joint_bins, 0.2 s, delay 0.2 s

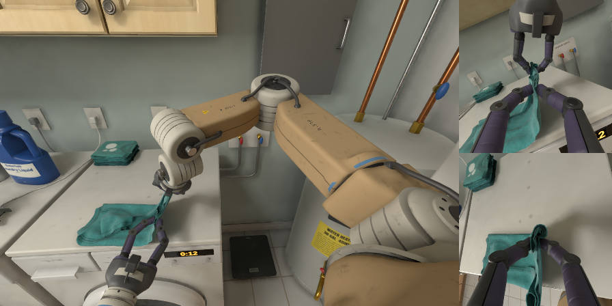R joints 108 27 -103 111 -81 -29 -44, 514 -226 113, 64 -10 -76, -62 -64 -44, 0, tips 0 -8 147, 0 9 148. L joints 36 7 -80 94 26 -16 98, 437 -143 100, 64 -76 5, -70 -62 -36, 0, tips 0 8 147, 0 -9 148. Torso joints 457. Base. Head -45 31. Camera 89 -64 499, 60 -60 -52, -70 -71 0

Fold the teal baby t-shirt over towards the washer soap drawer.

133 118 123 117 129 137 123 0 128 128 128 128 128 128 126 128 133 130 127 127 139 0 128 128 128 128 128 128 128 128 128 128 128 128
